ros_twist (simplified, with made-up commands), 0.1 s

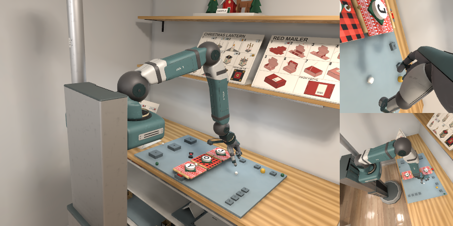R 605 -163 972, 8 -42 -91, 97 25 -3, 41, tips 16 5 122, 16 79 113, 6 44 74. Base. Camera -484 -718 1582, 68 66 -30, 71 -70 5

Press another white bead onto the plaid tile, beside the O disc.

twist: {linear: {x: -0.006, y: -0.008, z: -0.007}, angular: {x: 0.64, y: 0.19, z: -0.83}}
gripper: {position: 0.027}
thumb: {thumb_x: 0.001, thumb_y: 0.037, thumb_z: -0.033}
index: {index_x: 0.004, index_y: -0.039, index_z: 0.002}
middle: {middle_x: 0.000, middle_y: 0.000, middle_z: 0.000}
cmd_vel: {linear: {x: 0.000, y: 0.000}, angular: {z: 0.00}}
